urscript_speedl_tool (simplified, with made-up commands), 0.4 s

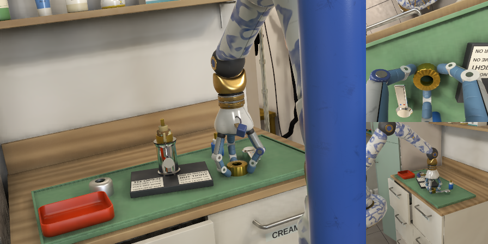R 83 375 969, -1 100 0, -91 -1 42, 46, tips 0 -31 145, 27 15 145, -27 16 145. Base. Camera 1278, -3 25 97, 99 12 0

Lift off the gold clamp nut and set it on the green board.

speedl(in_tool([0.000, 0.000, -0.016, 0.00, 0.00, 0.00]), a=5)
rq_move(153)
set_thumb([0.000, -0.016, 0.000])
set_index([0.016, 0.010, 0.002])
set_middle([-0.017, 0.010, 0.003])
set_base([0.000, 0.000, 0.000])
